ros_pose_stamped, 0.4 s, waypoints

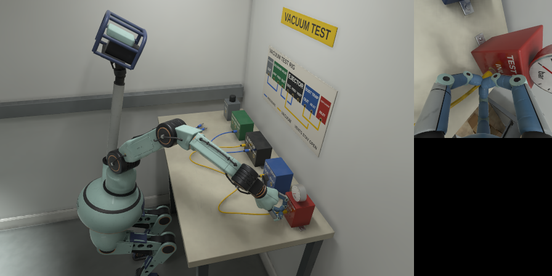R 572 -484 51, 65 -9 -76, 40 -81 44, 1, tips 0 -9 134, 3 3 129, -10 7 134. Base. Camera 75 -1176 911, 22 81 -55, 97 -25 2
pose: {position: {x: 0.5724, y: -0.4838, z: 0.0510}, orientation: {x: 0.896, y: 0.273, z: 0.317, w: 0.147}}
gripper: {position: 0.0013}
thumb: {thumb_x: 0.0000, thumb_y: -0.0094, thumb_z: 0.1338}
index: {index_x: 0.0031, index_y: 0.0031, index_z: 0.1294}
middle: {middle_x: -0.0098, middle_y: 0.0071, middle_z: 0.1339}
base: {forward: 0.0000, left: 0.0000, turn_left: 0.000}

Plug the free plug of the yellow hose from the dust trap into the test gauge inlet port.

pose: {position: {x: 0.5722, y: -0.4840, z: 0.0507}, orientation: {x: 0.896, y: 0.274, z: 0.317, w: 0.147}}
gripper: {position: 0.0208}
thumb: {thumb_x: 0.0000, thumb_y: -0.0183, thumb_z: 0.1334}
index: {index_x: 0.0164, index_y: 0.0097, index_z: 0.1329}
middle: {middle_x: -0.0152, middle_y: 0.0090, middle_z: 0.1326}
